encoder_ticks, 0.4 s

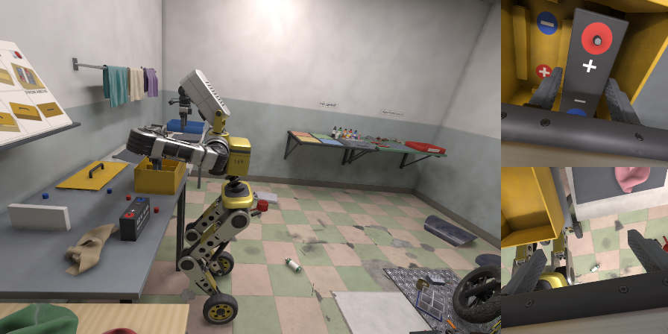R joints 169 76 -126 123 -51 115 -130, 254 -320 1081, 0 0 -100, 0 -100 0, 110. L joints 108 28 -97 120 -75 83 -91, 326 56 916, 0 0 -100, 4 100 0, 58. Torso joints 317. Base. Camera 70 1156 1400, -17 -92 -35, -98 13 13
3972,2911,619,3448,1463,3358,572,110,3278,2362,944,3416,1189,2997,1010,58,317,0,0,2048

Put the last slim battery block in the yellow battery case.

3972,2910,619,3447,1463,3358,572,110,3338,2374,1014,3380,1285,3070,992,58,317,0,0,2048
